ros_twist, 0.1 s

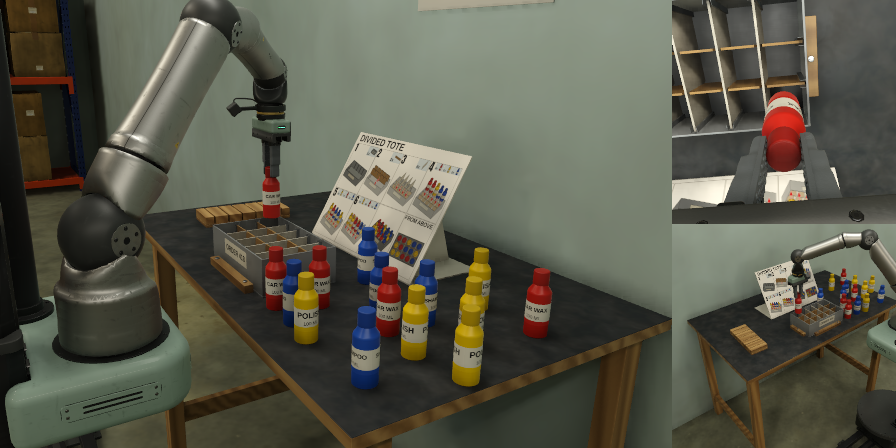R 486 388 204, 0 0 -100, 0 100 0, 25. Base. Camera -97 -867 482, 50 82 -28, 86 -52 1

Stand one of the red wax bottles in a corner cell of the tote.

twist: {linear: {x: -0.001, y: 0.002, z: -0.107}, angular: {x: 0.00, y: 0.00, z: 0.00}}
gripper: {position: 0.000}
cmd_vel: {linear: {x: 0.000, y: 0.000}, angular: {z: 0.00}}
